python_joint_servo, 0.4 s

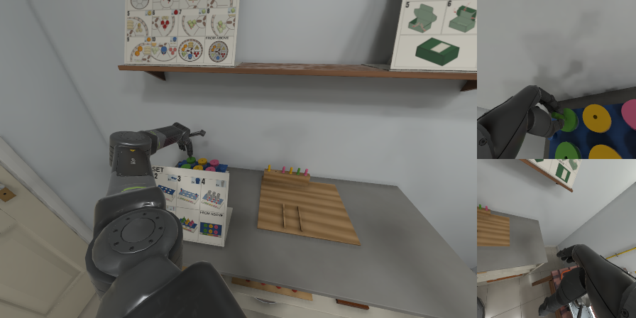R joints 126 50 -63 104 96 -115 55, 351 -232 588, 0 0 -100, 100 0 0, 96, tips 15 -12 123, 21 106 124, 4 106 125, -13 107 122, -28 104 102. L joints 77 86 -99 47 80 -41 38, 320 844 145, -1 1 -100, -42 -91 -1, 7, tips 15 -36 125, 24 -57 126, 6 -58 125, -10 -40 64, -21 -40 58. Torso joints 394. Base. Head 50 35. Camera 46 70 662, 52 63 -58, 77 -64 0
right.servo_j([2.193, 0.870, -1.099, 1.808, 1.674, -2.013, 0.961])
right.gripper.move(0.096)
right.move_thumb(0.015, -0.012, 0.123)
right.move_index(0.021, 0.106, 0.124)
right.move_middle(0.004, 0.106, 0.125)
right.move_ring(-0.013, 0.107, 0.122)
right.move_little(-0.028, 0.104, 0.102)
left.servo_j([1.343, 1.493, -1.723, 0.828, 1.404, -0.720, 0.672])
left.gripper.move(0.007)
left.move_thumb(0.015, -0.036, 0.125)
left.move_index(0.024, -0.057, 0.126)
left.move_middle(0.006, -0.058, 0.125)
left.move_ring(-0.010, -0.040, 0.064)
left.move_little(-0.021, -0.040, 0.058)
torso.move(0.394)
base.move(0.000, 0.000, 0.000)
head.move(0.880, 0.619)

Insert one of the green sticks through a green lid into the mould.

left.servo_j([1.294, 1.470, -1.741, 0.798, 1.447, -0.670, 0.674])
left.gripper.move(0.000)
left.move_thumb(0.015, -0.038, 0.124)
left.move_index(0.023, -0.055, 0.125)
left.move_middle(0.006, -0.057, 0.125)
left.move_little(-0.022, -0.039, 0.058)
